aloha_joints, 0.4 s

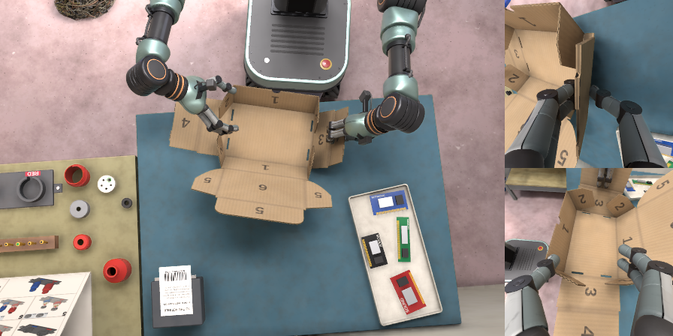R joints 26 20 83 68 -101 3, 555 -201 978, 8 73 -68, 98 6 17, 87, tips 0 -53 146, 12 51 147, -12 51 147. L joints 36 -10 74 18 -104 -81, 598 65 943, 5 -43 -90, 4 90 -42, 0, tips 0 7 144, 12 -7 146, -12 -7 146. Torso joints 767. Base. Camera 877 -123 2161, -15 -1 -99, -7 100 0
[0.620, -0.168, 1.298, 0.306, -1.817, -1.420, 0.00, 0.000, 0.007, 0.144, 0.012, -0.007, 0.146, -0.012, -0.007, 0.146, 0.453, 0.355, 1.454, 1.185, -1.756, 0.060, 0.69, 0.000, -0.053, 0.146, 0.012, 0.051, 0.147, -0.012, 0.051, 0.147, 0.767, 0.000, 0.000, 0.000]

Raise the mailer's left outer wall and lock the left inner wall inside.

[0.620, -0.167, 1.298, 0.306, -1.818, -1.421, 0.00, 0.000, -0.022, 0.125, 0.012, 0.016, 0.133, -0.012, 0.017, 0.132, 0.491, 0.384, 1.354, 1.220, -1.756, 0.060, 1.00, 0.000, -0.095, 0.132, 0.012, 0.095, 0.133, -0.012, 0.095, 0.133, 0.767, 0.000, 0.000, 0.000]
